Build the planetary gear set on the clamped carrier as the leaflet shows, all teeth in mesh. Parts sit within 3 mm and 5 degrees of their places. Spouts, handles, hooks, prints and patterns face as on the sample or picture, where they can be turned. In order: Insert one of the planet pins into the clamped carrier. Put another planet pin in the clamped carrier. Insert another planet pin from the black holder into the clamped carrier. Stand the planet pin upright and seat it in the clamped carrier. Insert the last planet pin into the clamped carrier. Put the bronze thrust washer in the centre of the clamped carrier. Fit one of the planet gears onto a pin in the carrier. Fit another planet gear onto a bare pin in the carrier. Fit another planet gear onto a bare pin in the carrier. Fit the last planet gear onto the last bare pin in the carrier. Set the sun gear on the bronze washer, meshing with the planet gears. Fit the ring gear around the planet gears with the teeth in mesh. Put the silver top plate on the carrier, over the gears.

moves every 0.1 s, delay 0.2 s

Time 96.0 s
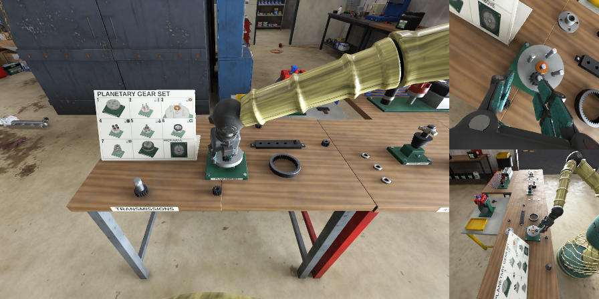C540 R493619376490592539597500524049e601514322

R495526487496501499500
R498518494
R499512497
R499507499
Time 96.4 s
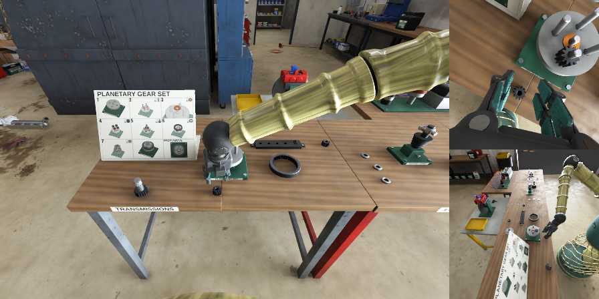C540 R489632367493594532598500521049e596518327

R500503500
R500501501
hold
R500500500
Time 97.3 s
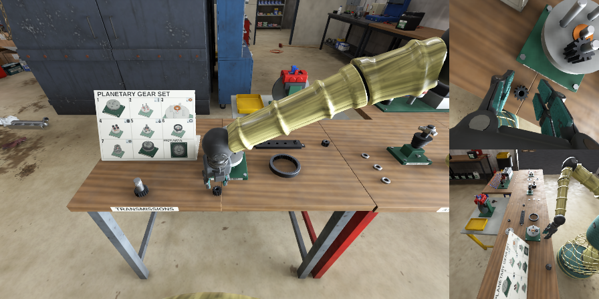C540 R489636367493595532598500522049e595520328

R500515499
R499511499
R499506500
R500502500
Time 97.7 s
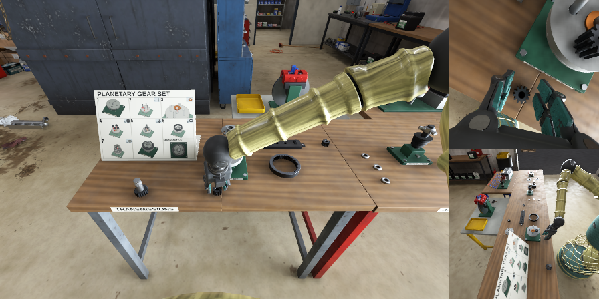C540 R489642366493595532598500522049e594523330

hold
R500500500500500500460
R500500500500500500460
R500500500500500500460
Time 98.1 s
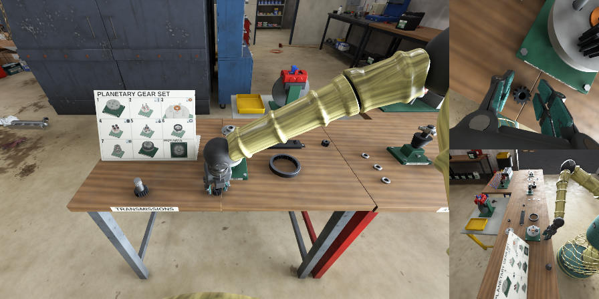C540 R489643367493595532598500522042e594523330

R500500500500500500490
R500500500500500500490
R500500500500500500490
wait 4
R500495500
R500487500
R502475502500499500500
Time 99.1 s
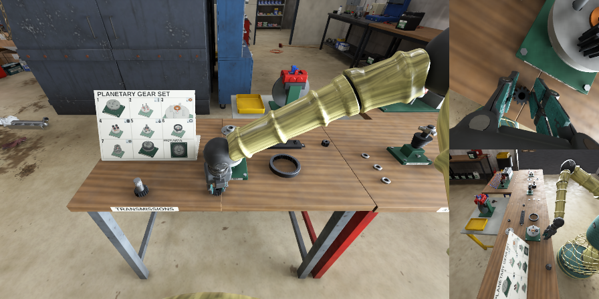C540 R490643367493595532598500522032e594523330

R507465506500497500500
R515462513500494500500
R522463519500491500500
R526468526499490500500
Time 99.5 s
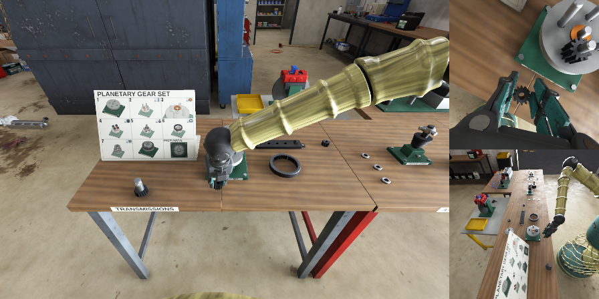C540 R492630369492594532597500525032e601517324

R527472531500490500500e532507486
R522474536500491500500
R515475539500491500500
R508477541501491500500
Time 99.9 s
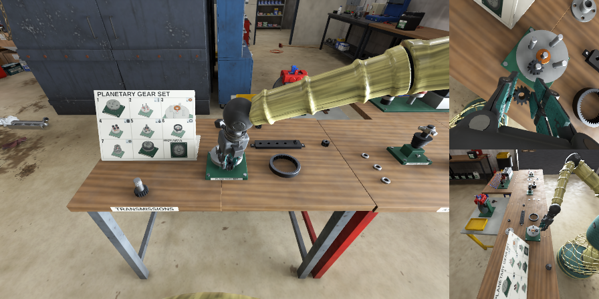C540 R503617381487595530592500539032e614518318

R504482539501493500500
R501494531501496500500
R500507521501498500500
R500512510
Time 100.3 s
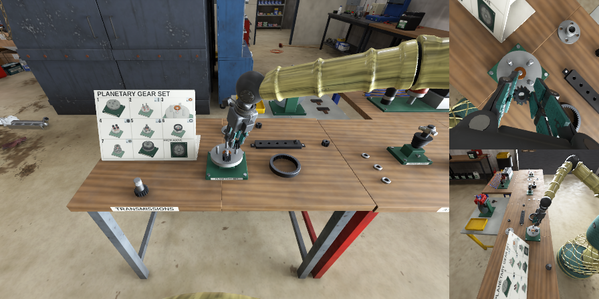C540 R507608398483595528587501549032e614522320

R500510502
R500505499
R500502499
R500501500
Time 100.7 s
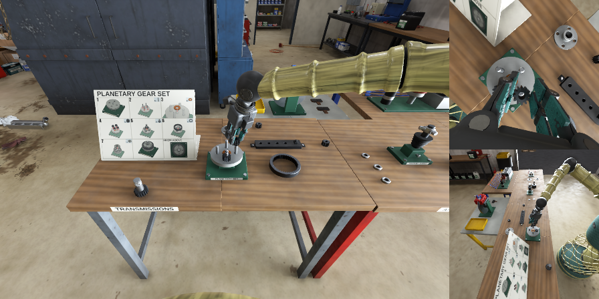C540 R507612402483594528586500550032e613525322

hold
R499500500
hold
hold
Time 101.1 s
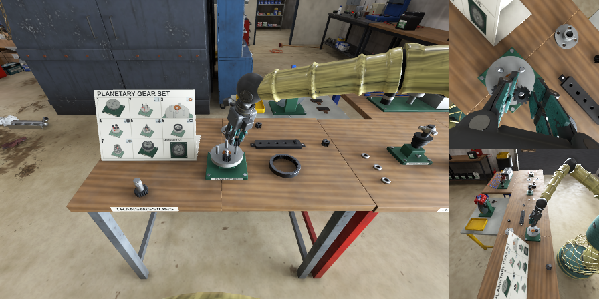C540 R507613402483594528586500550032e613525322

hold
R501501499500499500500
R502504499
R501507500
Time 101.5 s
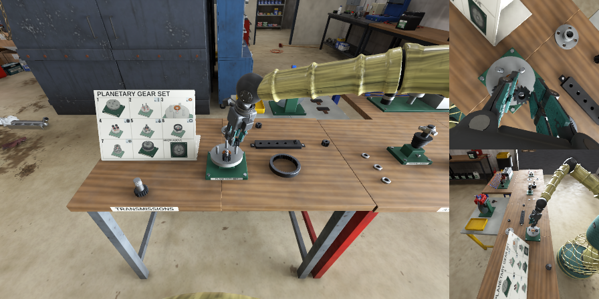C540 R507613402483594528586500551032e614525322

R500509500
R499512500
R500514500
R500514500
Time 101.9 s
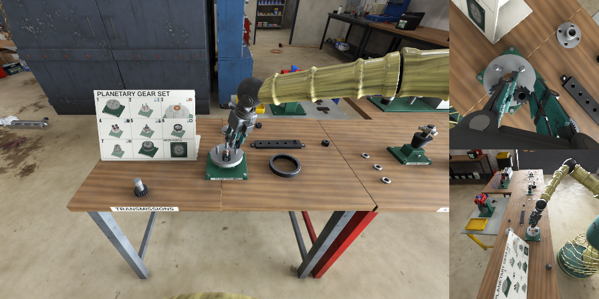C540 R507617402483594528586500551032e614527323

R500513500
R500510499
R499507499500500500510
R499503500500500500506
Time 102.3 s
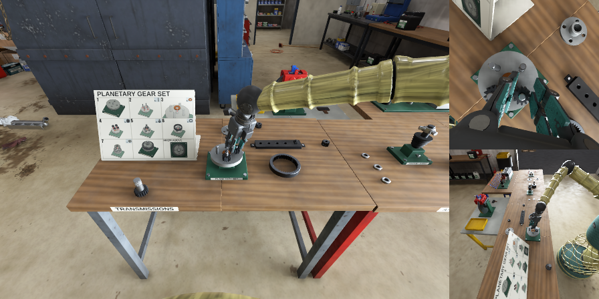C540 R507623402483594528586500551032e613529324

hold
hold
hold
hold
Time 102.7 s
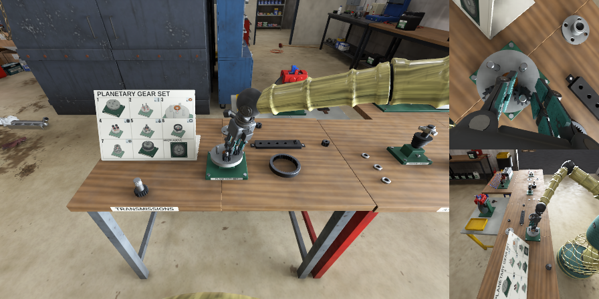C540 R507624402483594528586500551039e613530324

R500494500
R500487500
R502477500
R507472502500500500510
R522477507500502500500
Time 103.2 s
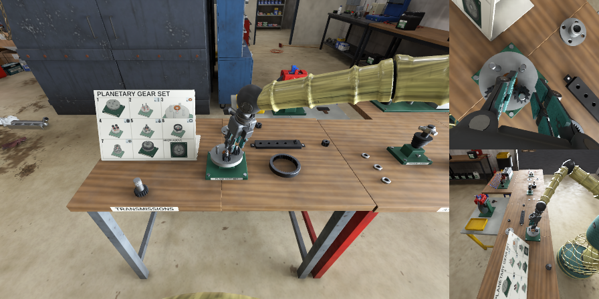C540 R507618402483594528586500551039e614527323

R537487512499504500500
R546496516499506500500
R549501517500508499500
R549504516500510499500
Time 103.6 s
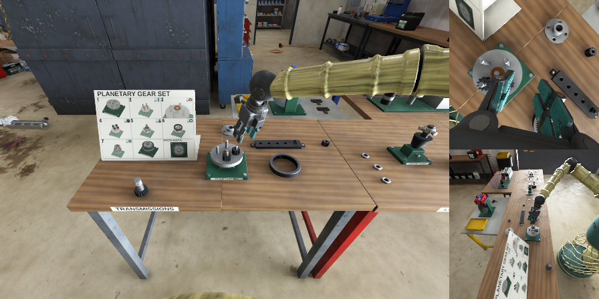C540 R522612407484595529589501546049e622527317

R548505516500512499500
R549507516500513499500e517507490
R549508516501512499500
R549508517501512499500
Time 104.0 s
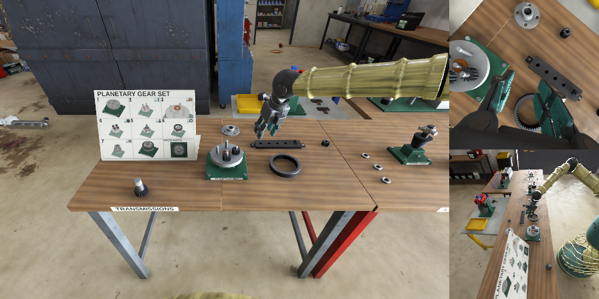C540 R544614414490595531595500530049e630529312

R548507516501512500500
R548507516501512500500
R549507516501512499500
R549507517501512499500
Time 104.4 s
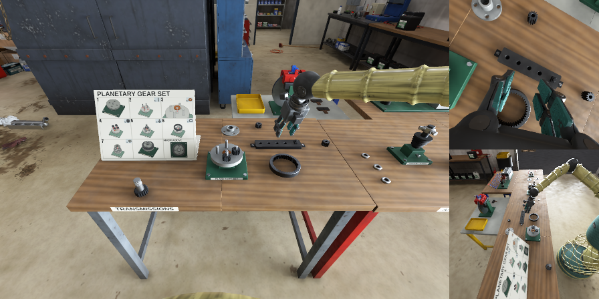C540 R565617421496594533599500513049e637532308

R548507517502512500500
R548507516502512500500
R549507516502512499500
R549509516502512499500
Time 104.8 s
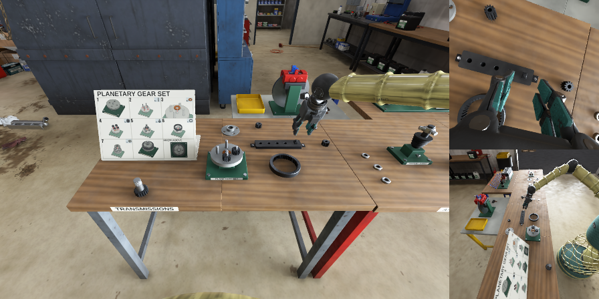C540 R587621429502594535600500494049e640535306

R547511516502511500500
R546513515502508500500
R543515514502506499500
R533517511
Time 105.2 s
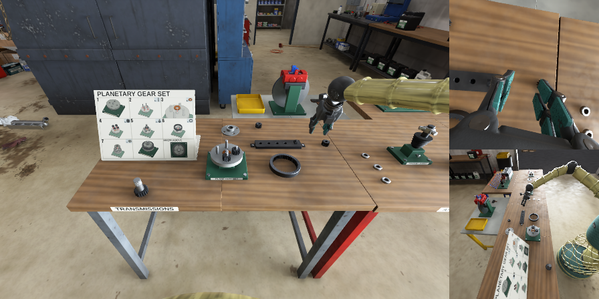C540 R609625436507593536598500479049e643540305

R521518507
R509514503501501500500
R502510501
R499505500
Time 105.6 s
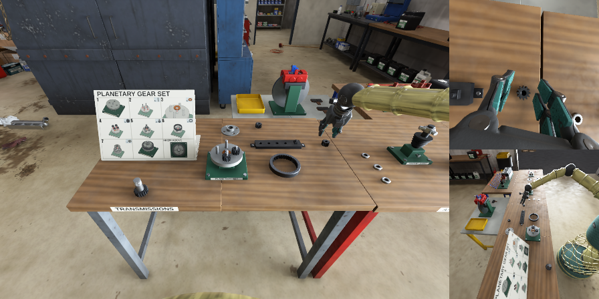C540 R619633439509593537597500475049e644546306

R498503500
R499501500
hold
hold
